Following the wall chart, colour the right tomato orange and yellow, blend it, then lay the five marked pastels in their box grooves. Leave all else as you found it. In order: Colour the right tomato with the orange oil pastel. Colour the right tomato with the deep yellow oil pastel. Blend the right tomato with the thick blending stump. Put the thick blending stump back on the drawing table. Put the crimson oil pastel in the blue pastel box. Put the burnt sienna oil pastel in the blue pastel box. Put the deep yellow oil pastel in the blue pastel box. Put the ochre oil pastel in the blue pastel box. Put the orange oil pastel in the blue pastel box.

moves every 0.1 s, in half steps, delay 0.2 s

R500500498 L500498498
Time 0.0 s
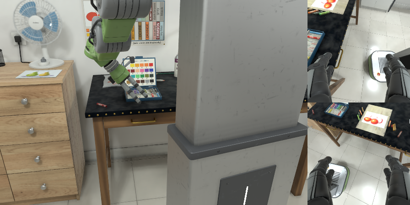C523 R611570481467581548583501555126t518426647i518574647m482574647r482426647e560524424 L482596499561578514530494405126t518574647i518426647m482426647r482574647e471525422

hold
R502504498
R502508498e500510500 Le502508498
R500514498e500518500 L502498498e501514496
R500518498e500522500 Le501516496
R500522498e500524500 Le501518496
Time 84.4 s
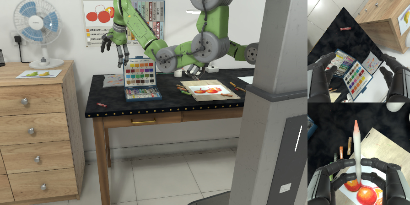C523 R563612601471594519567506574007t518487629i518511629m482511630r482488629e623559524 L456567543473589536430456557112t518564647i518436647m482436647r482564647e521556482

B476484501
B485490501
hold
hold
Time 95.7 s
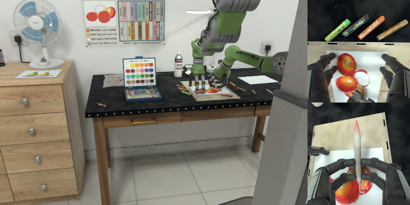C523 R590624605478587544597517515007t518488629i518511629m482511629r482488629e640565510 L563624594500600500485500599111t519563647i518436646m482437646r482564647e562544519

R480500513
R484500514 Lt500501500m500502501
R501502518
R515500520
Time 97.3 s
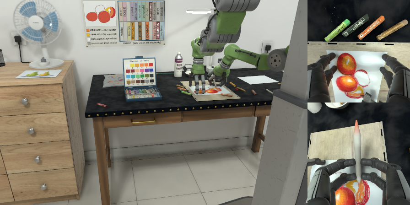C523 R592624612478587544597517515007t518488629i518511629m482511629r482488629e640563515 L563624594500600500485500599112t518564647i518436647m482436647r482564646e562544519

R498502500
R492502499
R485500496
R479502493 Lr500495502
R475500491
R481500482 Lm500502500
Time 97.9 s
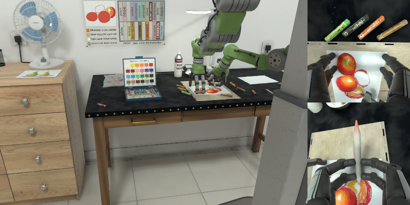C523 R590624611478587544597517515007t518488629i518511629m482511629r482488629e638563515 L563624594500600500485500599112t519564647i518436647m482436647r482564646e562544519

R490502475
R507502475 Lr500495501
R522500481
R524500484 Lm500501501
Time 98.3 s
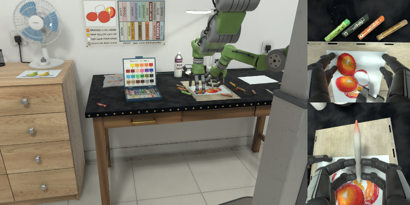C523 R587624608478587544597517515007t518488629i518511629m482511629r482488629e639564512 L563624594500600500485500599112t519564647i518436647m482437646r482564647e562544519

R518502487
R506502497 Li500507501
R491500509
R480500515
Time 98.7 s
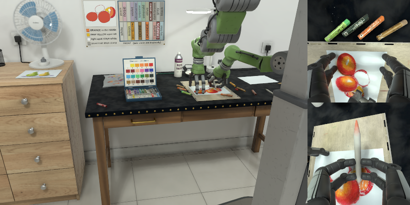C523 R591624605478587544597517515007t518488629i518511629m482511629r482488629e641565509 L563624594500600500485500599112t519564647i518436647m482437647r482564647e562544519

R478500517
R487502520 Lt499500500m500501500
R499500524 Lm500501500
R515500518 Lm500501500
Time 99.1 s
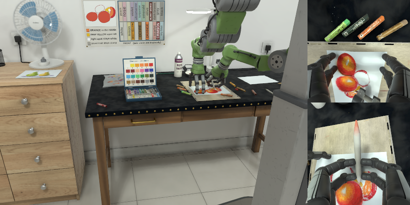C523 R588624608478587544597517515007t518488629i518511629m482511629r482488629e638563514 L563624594501600500485500599112t519564647i518436646m482437647r482564647e562544519

R523502509e508508501 Lm500500501r500495501
R521500505e510508497 Lm500500501
R516500502e506504499
R510496501e504500499 Li500506502m500500499
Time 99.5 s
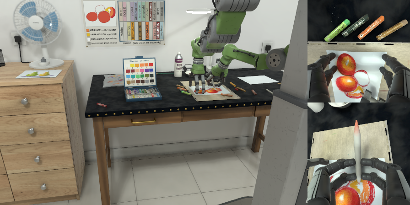C523 R591624611478587544597517515007t518488629i518511629m482511629r482488629e639564515 L563624594501600500485500599112t518564647i518436646m482436647r482564647e562545519

R502492500 Lm500500499r500496501
R494498503 Lt501500500
R491504505
R496504499 Li500505502
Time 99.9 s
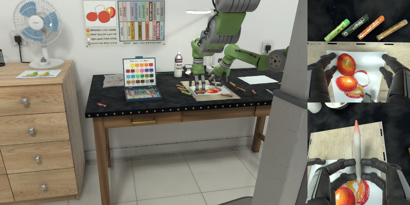C523 R592623612478587544597517515007t518488629i518511629m482511629r482488629e639564515 L563624594501600500485500599111t518564647i518437647m482436646r482563647e562545519

R506502487
R511502474m500487493r500514493
R507500467 Lr500497501
R497502462 Li500505501
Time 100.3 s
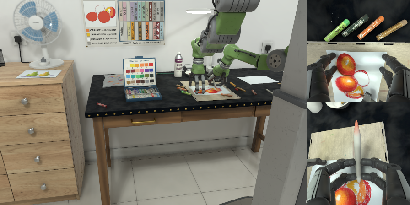C523 R592624611478587544597517515007t518488629i518511629m482511629r482488629e640565513 L563624594500600500485500599111t519564647i518437647m482436646r482563647e562545519

R489502463
R495502464 Li500504501
R505502467
R508502469
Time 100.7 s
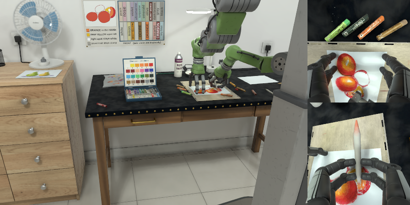C523 R592624603478587544597517515007t518488629i518511629m482511629r482488629e642566507 L563624594500600500485500599111t519564647i518437647m482436646r482564647e562545519

R504502473
R501502494 Li500503501r500497501
R498502516
R496502529
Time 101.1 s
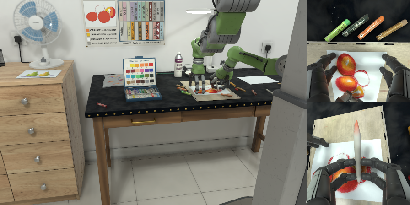C523 R593624597478587544597517515007t518488629i518511629m482511629r482488629e644567503 L563624594500600500485500599111t519564647i518437647m482436646r482564647e562545519

R495500533
R503500534
R511502535 Li500502501m500500501
R505500536
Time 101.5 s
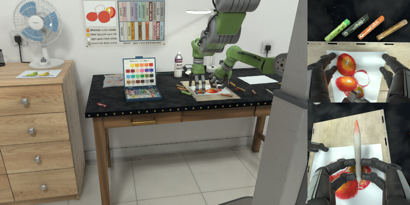C523 R592624604478587544597517515007t518488629i518511629m482511629r482488629e642566509 L563624594500600500485500599111t519564647i518437647m482436646r482564647e562545519

R495500533
R489500526
R488500516
R493496507
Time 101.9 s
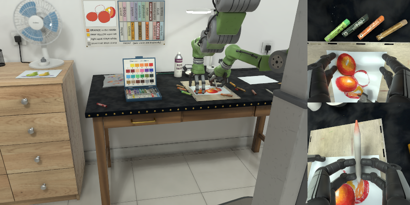C523 R592624611478587544597517515007t518488629i518511629m482511629r482488629e639564515 L563624594500600500485500599112t519564647i518436647m482436647r482563647e562545519

R498492500 Lr500498501
R500498500 Lm500501500
R500504500
R507504493 Li500502501r500498500
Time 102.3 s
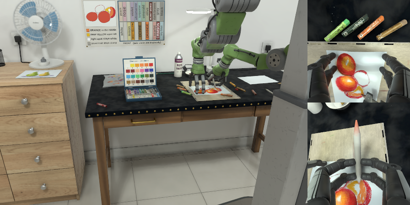C523 R591623613478587544597517515007t518488629i518511629m482511629r482488630e639563516 L563624594500600500485500599112t519564647i518436647m482436647r482563647e562545519

R512502486
R513502476 Lr500499500
R508500469
R499502462 Lt499500500
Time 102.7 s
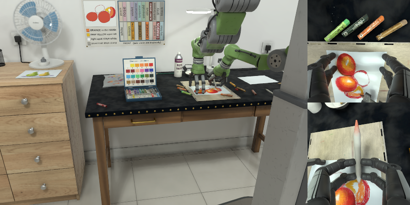C523 R593624611478587544597517515007t518488629i518511629m482511629r482488630e641564513 L563624594500600500485500599112t519564647i518436647m482436647r482563646e562545519

R490502461
R493500463
R499502464 Li500501501
R501502467 Lr500499501
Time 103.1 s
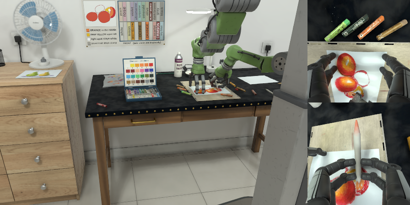C523 R593624603478587544597517515007t518488629i518511629m482511629r482488630e643566506 L563624594500600500485500599111t518564647i518437647m482436647r482564646e562545519

R500502474
R501502494
R500502516 Li500501500
R500502530
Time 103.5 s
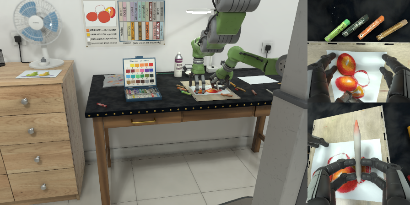C523 R593624597478587544597517515007t518488629i518511629m482511629r482488630e644567502 L563624594500600500485500599111t518564647i518437647m482436647r482564647e562545519

R501500534
R505500536 Li500500501
R507500535
R501502534
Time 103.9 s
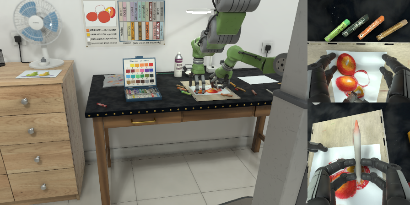C523 R593624604478587544597517515007t518488629i518511629m482511629r482488630e642565508 L563624594500600500485500599112t518564647i518436646m482436647r482564647e562545519

R495502533
R489500524
R486500514 Li500501500
R489496508
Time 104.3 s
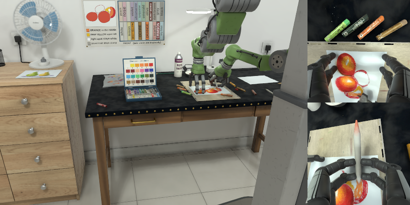C523 R593624611478587544597517515007t518488629i518511629m482511629r482488630e640564515 L563624594500600500485500599112t518564647i518436647m482436647r482564647e562545519

R496494503
R500498500
R500502500i500488493r500515491 Li500501500
R500504500
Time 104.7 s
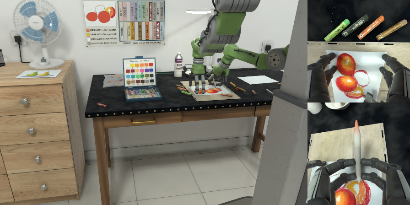C523 R592624613478587544597517515007t518488629i518511629m482511629r482488630e639563516 L563624594500600500485500599112t518564647i518436646m482436647r482564647e562545519

hold
hold
R507502493 Li500501501r500500499
R514500486
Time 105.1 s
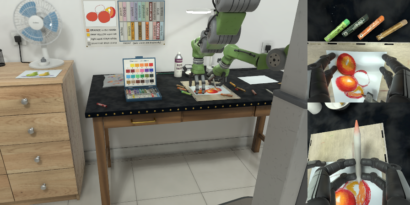C523 R592624613478587544597517515007t518488629i518511629m482511629r482488629e639563516 L563624594501600500485500599112t518564647i518436646m482436646r482564647e562545518

R517500475
R512500468
R503502461 Lt501500500r500500501
R492502461
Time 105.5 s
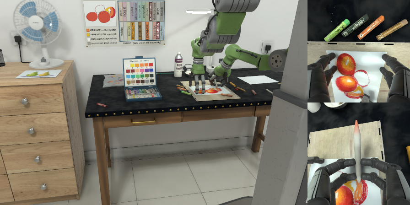C523 R595624609478587544597517515007t518488629i518511629m482511629r482488629e642565511 L563624594500600500485500599112t518564646i518436646m482436646r482564646e562545519

R492500461
R495500462
R493502467
R494502475
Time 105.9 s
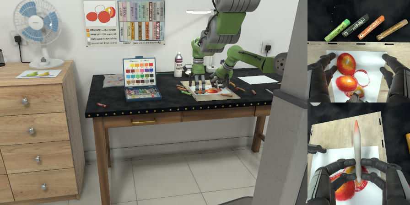C523 R594624601478587544597517515007t518488629i518511629m482511629r482488629e644566504 L563624594500600500485500599112t519564646i518436646m482436646r482564646e562545519

R499502496 Lr500499501
R506502515 Lt500499501i500501501
R508500529
R507500535
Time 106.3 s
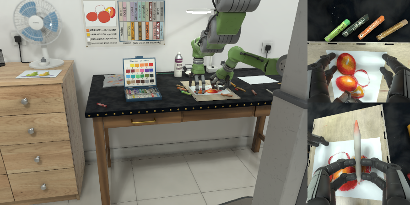C523 R593624598478587544597517515007t518488629i518511629m482511629r482488629e644566503 L563624594500600500485500599112t519564646i518436647m482436647r482564647e562545519

R507500537 Lt499500500
R505500538
R499500536
R491500534
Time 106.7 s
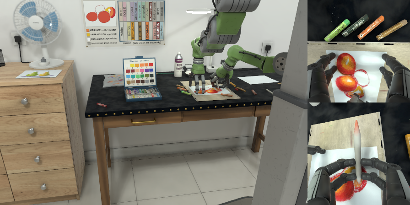C523 R595624606478587544597517515007t518488629i518511629m482511629r482488629e642565510 L563624594500600500485500599112t519564647i518436647m482436646r482564647e562545519

R485500524
R484500514 Li500502501
R489496506 Lt500500499
R496492501 Lr500500499
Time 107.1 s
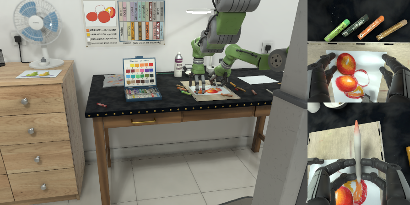C523 R593624612478587544597517515007t518488629i518511629m482511629r482488629e639563516 L563624594500600500485500599112t518564647i518435647m482436646r482564647e562545519

R500498500
R502504500 Lm500501501
R507504495
R514502486 Lt500500501r500499501
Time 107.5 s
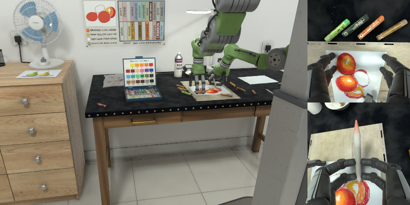C523 R592624613478587544597517515007t518488629i518511629m482511629r482488629e639563516 L563624594500600500485500599112t518564646i518436647m482436647r482564646e562545519

R517500475e513516476 Le499506494
R514502468 Lt501500501
R507502463 Li500502500
R496502460
